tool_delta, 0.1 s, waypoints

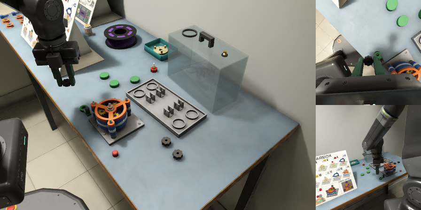R -277 468 613, 0 100 0, 100 0 6, 26. Base. Camera 567, -1 68 73, 100 1 0

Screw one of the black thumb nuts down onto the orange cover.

R494513486500500467474 B499500500
